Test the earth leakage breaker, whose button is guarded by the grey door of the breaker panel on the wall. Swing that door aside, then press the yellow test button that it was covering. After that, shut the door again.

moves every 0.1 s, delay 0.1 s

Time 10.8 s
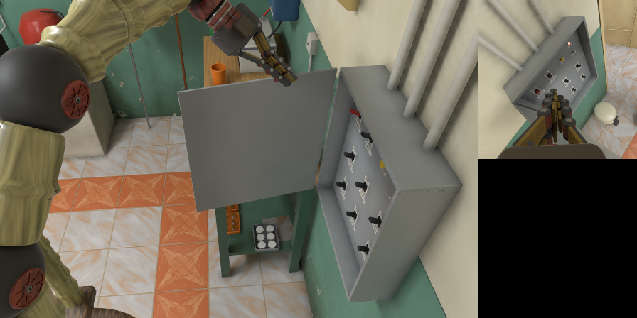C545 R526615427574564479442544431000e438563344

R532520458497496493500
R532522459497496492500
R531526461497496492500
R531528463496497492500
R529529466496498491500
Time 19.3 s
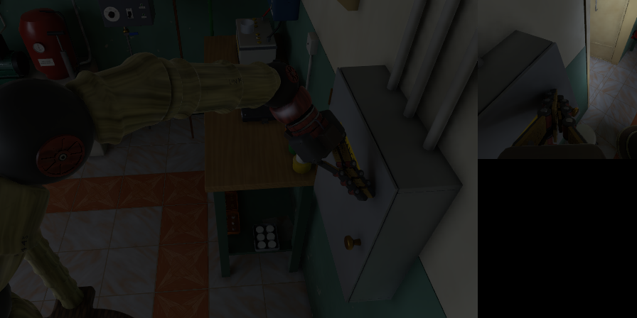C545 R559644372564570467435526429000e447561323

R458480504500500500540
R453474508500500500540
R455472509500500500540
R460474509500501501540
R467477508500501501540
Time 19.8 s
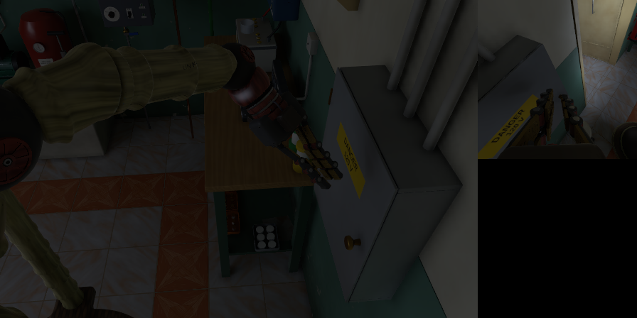C545 R539634376565569467436526428019e436557316

R477484506500500501540
R485490503500500501540
R492494500500501500540
R496496499500501500540
R498498498500500500540
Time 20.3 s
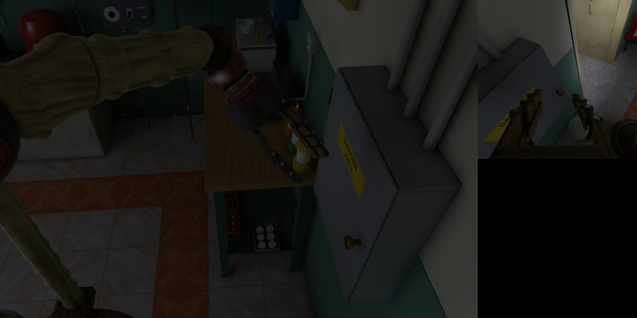C545 R530629378564569467435526429064e432555314

R499498498500500500540
R498498498500500500540
R498498498500500500540
R499498499500500500537
hold
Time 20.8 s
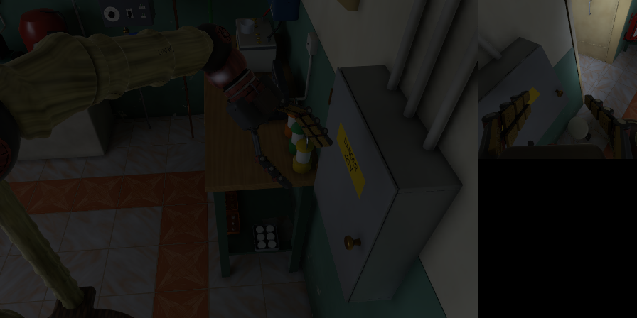C545 R530629378564570467435526429108e432555314

hold
R498498498
hold
hold
hold
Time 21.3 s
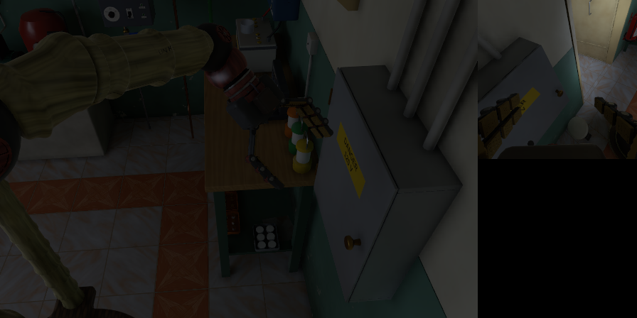C545 R530628378564570467435526429132e432555314

hold
hold
hold
hold
hold
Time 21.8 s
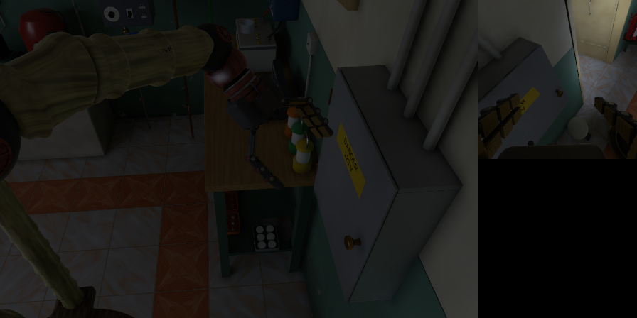C545 R530629379564570467435526429132e432555314

hold
hold
hold
hold
hold
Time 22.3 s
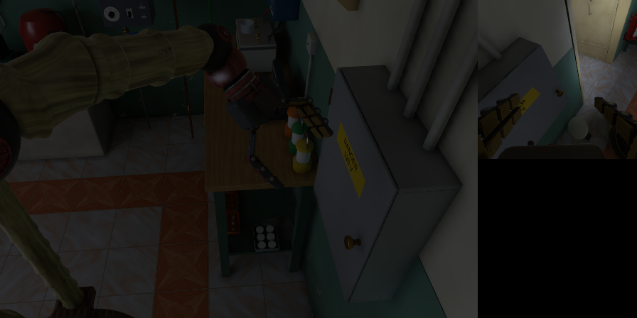C545 R530629378564570467435526429132e432555314

done
